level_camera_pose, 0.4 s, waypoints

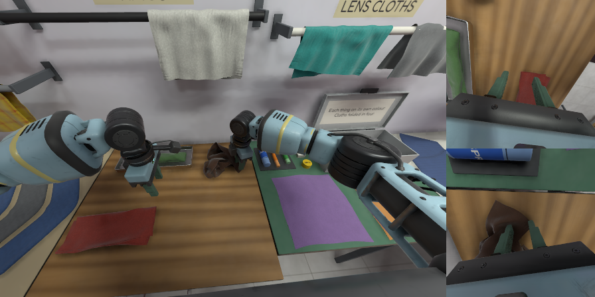R 69 505 412, 1 100 -1, 33 -1 -94, 32. L -204 403 249, -1 100 -1, 8 -1 -100, 50. Base. Head -5 45. Camera 1314, 0 71 71, 100 0 0
R517626353501600499533499406032 L449601312499600499508499400050 B500500500 E500500

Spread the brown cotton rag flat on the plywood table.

R517629353501600500533499406032
